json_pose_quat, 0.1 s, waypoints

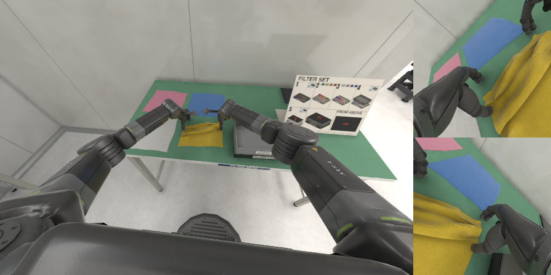R 652 -15 24, -1 0 -100, 100 9 -1, 70, tips 15 4 125, 24 89 125, 6 90 125, -10 41 66, -22 39 59. L 630 194 23, -1 0 -100, -100 9 1, 70, tips 15 -4 124, 23 -90 125, 6 -89 125, -10 -40 66, -22 -39 60. Base. Head 6 52. Camera 71 9 630, 61 6 -79, 10 -99 0
{"right": {"position": [0.652, -0.015, 0.024], "rotation": [0.004, -0.676, -0.737, 0.006], "gripper": 0.070, "thumb": [0.015, 0.004, 0.125], "index": [0.024, 0.089, 0.125], "middle": [0.006, 0.090, 0.125], "ring": [-0.010, 0.041, 0.066], "little": [-0.022, 0.039, 0.059]}, "left": {"position": [0.630, 0.194, 0.023], "rotation": [0.006, 0.675, -0.738, -0.005], "gripper": 0.070, "thumb": [0.015, -0.004, 0.124], "index": [0.023, -0.090, 0.125], "middle": [0.006, -0.089, 0.125], "ring": [-0.010, -0.040, 0.066], "little": [-0.022, -0.039, 0.060]}, "base": [0.000, 0.000, 0.000], "head": [0.105, 0.906]}

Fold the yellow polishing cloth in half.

{"right": {"position": [0.652, -0.016, 0.056], "gripper": 0.071, "thumb": [0.015, 0.003, 0.125], "ring": [-0.010, 0.041, 0.064], "little": [-0.021, 0.040, 0.059]}, "left": {"position": [0.630, 0.194, 0.055], "thumb": [0.015, -0.003, 0.124], "middle": [0.006, -0.090, 0.125], "ring": [-0.010, -0.041, 0.065], "little": [-0.022, -0.039, 0.059]}, "base": [0.001, 0.000, 0.000], "head": [0.107, 0.905]}
